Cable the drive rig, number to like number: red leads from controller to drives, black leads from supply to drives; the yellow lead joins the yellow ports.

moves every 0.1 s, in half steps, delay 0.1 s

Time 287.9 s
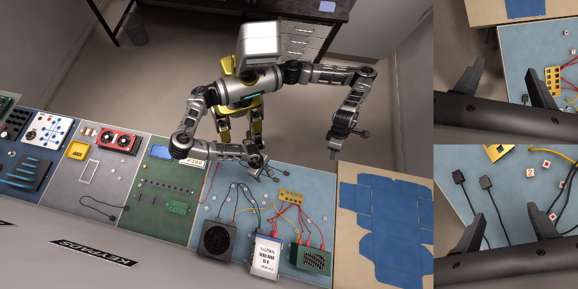C570 R546747301535591477445500417063e460671313 L624723320526591468445486418062e651689395

R535522515499482498500 L520500504497482503500
R521512508499490498500 L512498503498490501500
L504500501
L500500500500500500497
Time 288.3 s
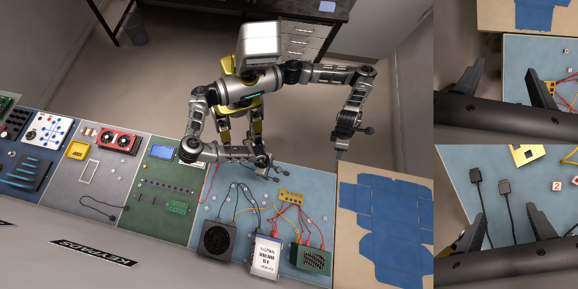C570 R555752304540590481458500409060e466674311 L629723321528591470458483411062e652689397

hold
hold
hold
hold
R510512495500498500493
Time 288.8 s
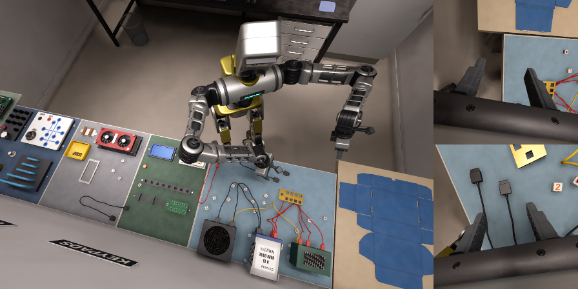C570 R555752304540590481458500409060e466675311 L629723321528591470458483411059e652689397

R522526488500500500479
R534540483
R542550479500500500495
R534552483e542530493
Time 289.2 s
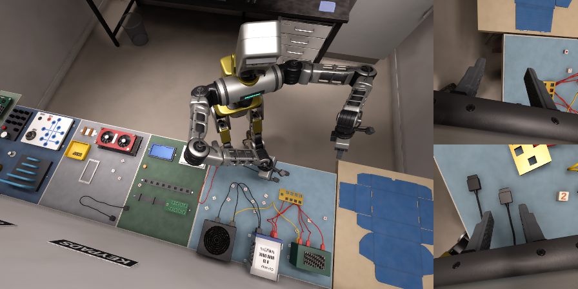C570 R560759301540590482458500409034e471678309 L629723321529591470458483411059e652689397

R522546490
R510536495
R502528499
R500518500
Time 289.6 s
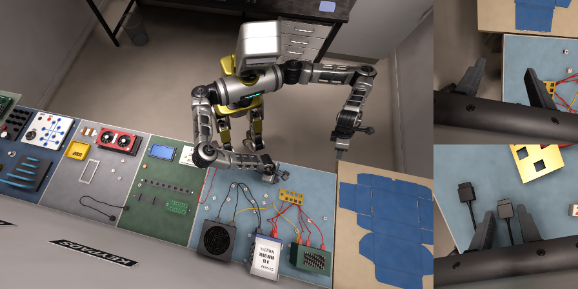C570 R565768299540590482458500409034e478685308 L629723321528591470458483411059e652689397

R500510500
R500504500
R500502500
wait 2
R500502500500500500466
hold
